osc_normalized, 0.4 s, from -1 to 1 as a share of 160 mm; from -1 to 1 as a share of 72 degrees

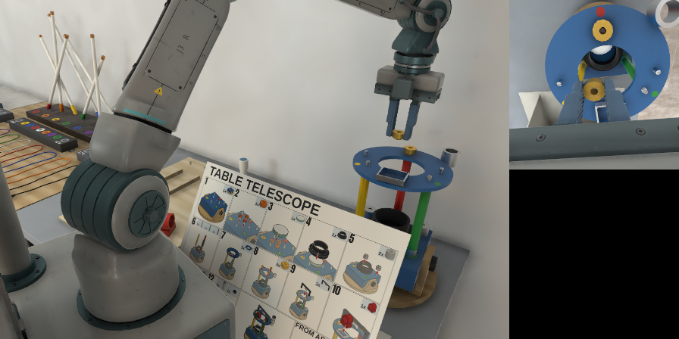R 596 -99 339, 0 1 -100, 28 -96 -1, 23. Base. Camera -87 -481 619, 56 69 -45, 78 -63 1

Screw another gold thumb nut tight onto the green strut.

[-0.014, -0.436, -0.118, -0.006, -0.003, 0.033, 0.73, 0.000, 0.000, 0.000]
